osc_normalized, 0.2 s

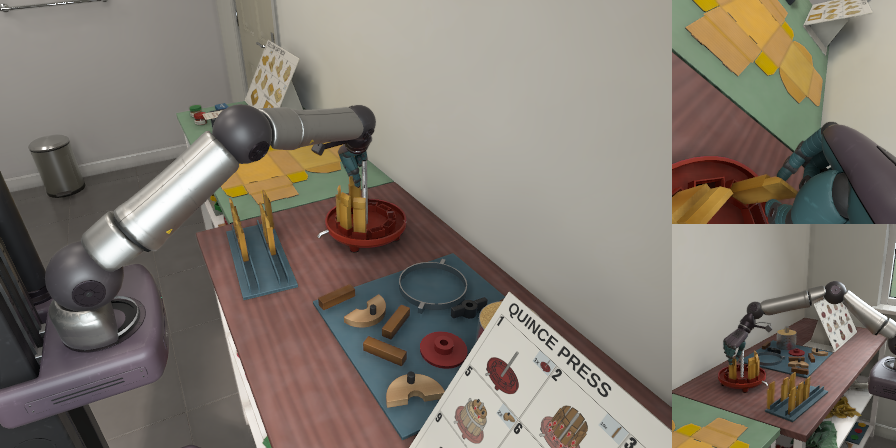R 690 318 134, 20 0 -98, 7 100 1, 11, tips 15 29 124, 15 65 126, 7 45 67, -10 41 60, -22 40 54. Base. Camera 222 -763 736, 30 79 -53, 92 -38 -5

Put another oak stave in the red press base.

[-0.032, -0.003, 0.128, -0.002, 0.003, -0.069, 0.73, 0.000, -0.006, 0.000, 0.001, 0.007, -0.006, -0.006, 0.004, 0.022, 0.000, 0.009, 0.018, -0.006, 0.005, 0.000, 0.000, 0.000, 0.000]
